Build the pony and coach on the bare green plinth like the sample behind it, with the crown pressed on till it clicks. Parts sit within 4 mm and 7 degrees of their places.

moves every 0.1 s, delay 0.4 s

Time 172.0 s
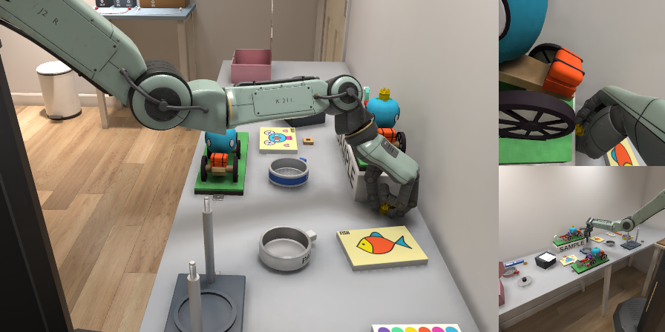C530 R574635448500600500589500455017t519534649i531572650m509567650r487548580e464567432

R497475501500499500500t501501500i499496499m500501501r500500497
R491465503500497500500r500501497
R481464505500495500500
R471473506500494500500t501504499
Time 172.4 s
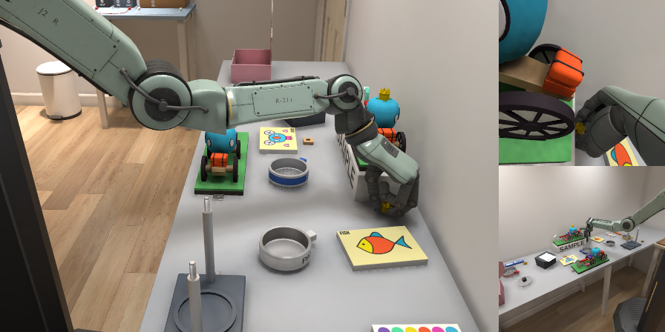C530 R574634448500600500589500455012t519538648i531571650m508567648r487549576e464567432

R465481507500493501500t501505499i500496499m500499500
R459484509500491501500r500501499
R454485510500489501500t501506498i499495498m500498499r500501498
R451487512500488501500r500501497
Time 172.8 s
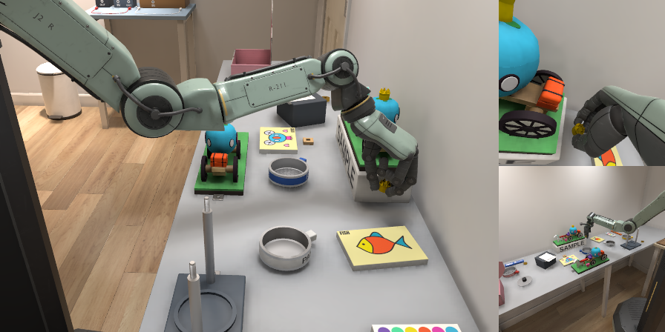C530 R570620450500600500591500459014t519536649i530571650m508568649r487549572e459572431

R451488514500488501500r500501497
R452488516500488501500t502507499i499494499m500498500
R454489519500487501500r500501498
R455489522500487502500
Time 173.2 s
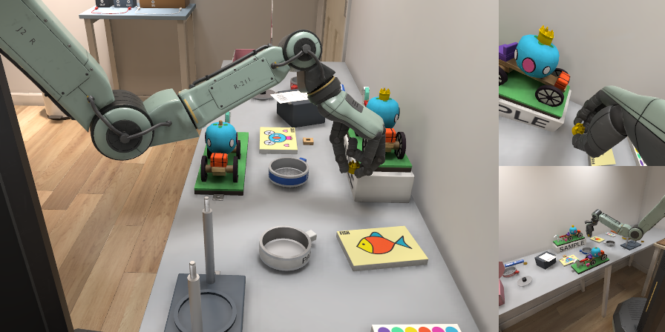C530 R553612453501600500596499472012t518537648i531571650m508567649r487550571e445581429

R455489523500487502500
R455489524500487501500i499493497
R456488526500487501500
R457488527500487501500
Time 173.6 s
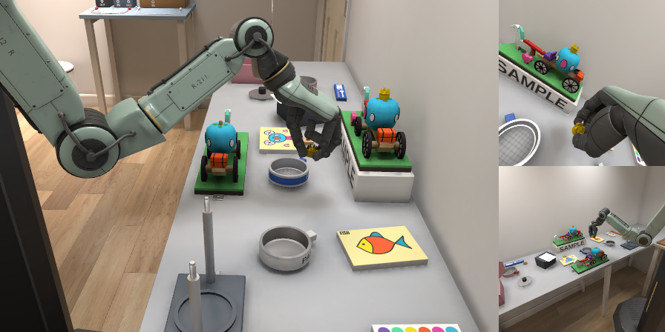C530 R532607460501600500599499490011t518538648i531571651m508565649r487552568e431588426

R458489528500488501500
R459489529500489501500
R461489530500490502500
R465492530501493502500
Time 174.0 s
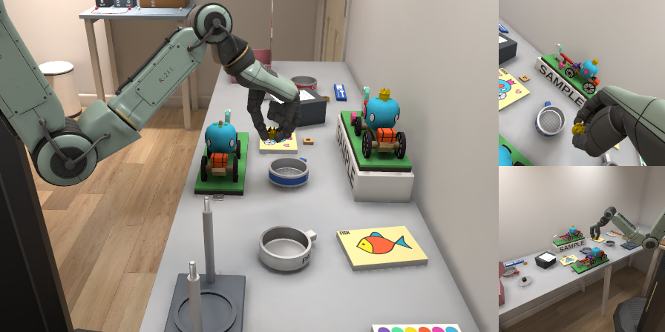C530 R515602469501600500600499507011t518538648i531570650m508565649r487552567e421591425

R470496527501495501500
R481505518
R491511508
R497509502500499501500
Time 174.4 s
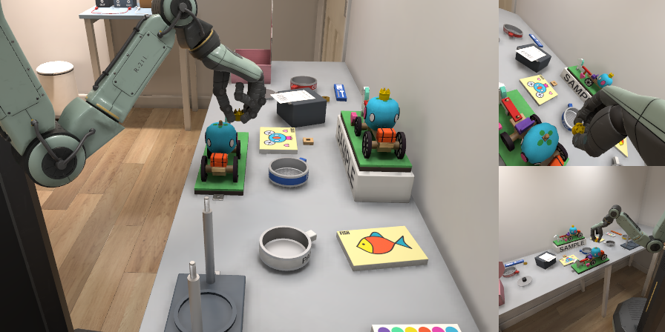C530 R497597481501600499597499524011t518538648i531570650m508565649r487552567e415592426

Rt502505499m500501500
Rt502502500i499495499m500502500r500499502
Rr500499503
Rr500498504
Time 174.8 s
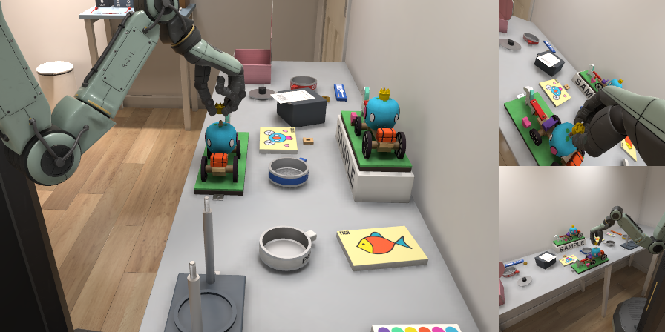C530 R486597491501600500595500530011t518538648i531570650m508565649r487552567e412592427

R500501500500497500500i499496499
R500503500500494500500
R501503499500494500500
R501503499501494500500
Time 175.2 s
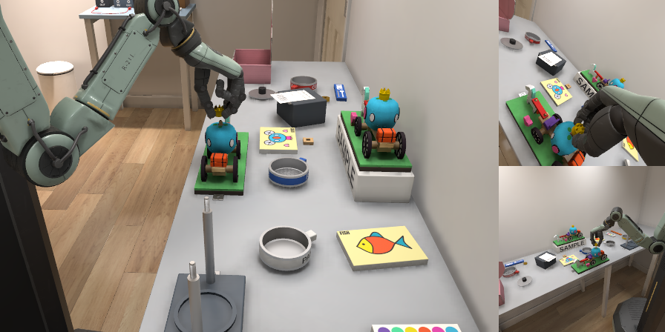C530 R485598491500600500595500531012t519537649i531570650m508566649r487551568e412592426

R500505500
R500506500500499500500
R500506500
R500506500
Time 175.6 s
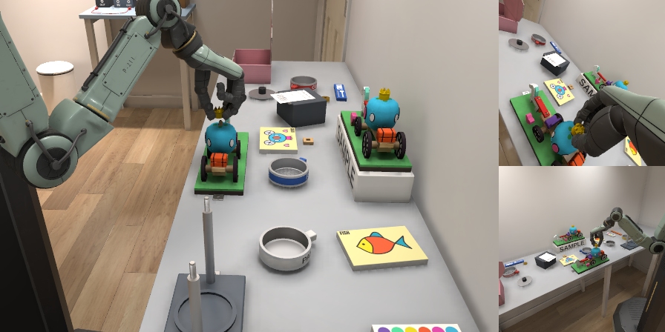C530 R486599491500600500593500537013t519536649i531570650m508567649r487550572e412593425

Rr500500501
hold
hold
hold
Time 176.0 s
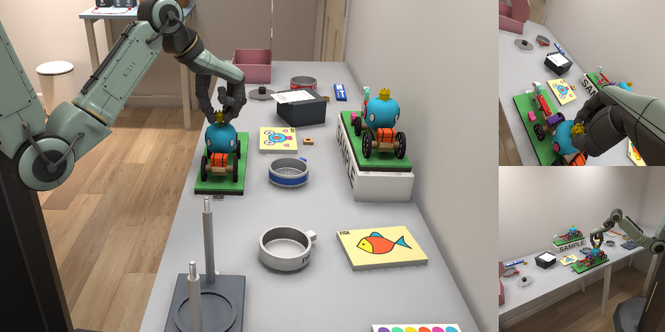C530 R486602491500600500592500540013t519536649i531570650m508567649r487550572e411593424

R500497499
R500494499
R500495500
hold
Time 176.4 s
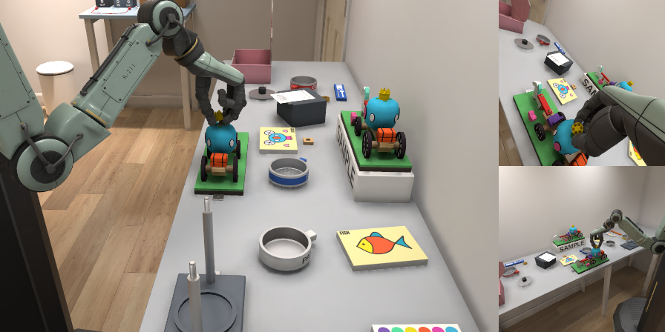C530 R486603491500600500592500540013t519536649i531570650m508567649r487550572e410593424

hold
R500500499498498501500
R501501498497497503500
R502501499496497504500
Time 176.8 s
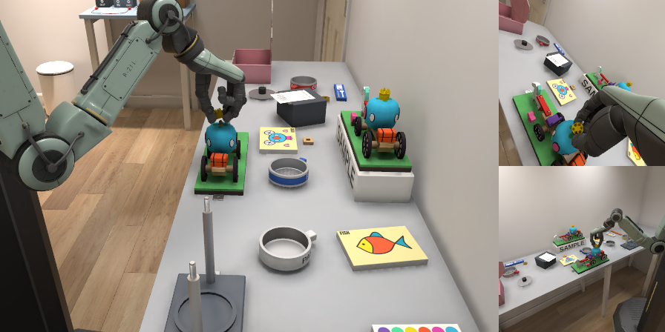C530 R486601491500600500592500540013t519536649i531570650m508567649r487550573e411593424

R501502499496497503500
R501504499
R500506499
R500506500
